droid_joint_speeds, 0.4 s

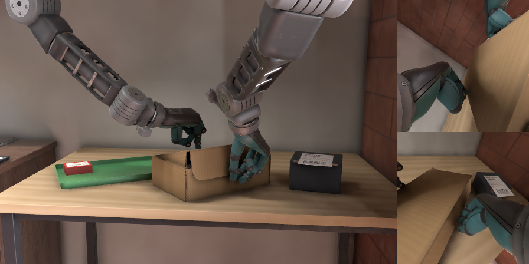R joints -29 15 -40 97 -33 -43 85, 199 -43 827, -10 34 -93, 93 -30 -21, 4, tips 15 38 125, 24 57 126, 6 56 125, -10 40 66. L joints -6 41 -74 93 90 46 -77, 265 119 869, 57 -2 -82, -66 59 -47, 0, tips 21 -44 80, 17 -46 124, 6 -44 74, -10 -40 66. Torso joints 617. Base. Camera -621 -518 1095, 80 57 -17, 58 -81 0

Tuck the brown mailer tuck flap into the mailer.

[-0.04, 0.03, 0.00, 0.15, 0.04, -0.09, -0.06, 0.95, 0.000, 0.000, 0.000, 0.000, -0.001, -0.002, 0.000, 0.000, 0.000, 0.000, 0.000, 0.000, -0.01, 0.01, 0.00, 0.02, 0.01, 0.00, -0.01, 1.00, 0.000, 0.000, 0.000, 0.000, 0.000, 0.000, 0.000, 0.000, 0.000, 0.000, 0.000, 0.000, 0.000, 0.000, 0.000, 0.000]
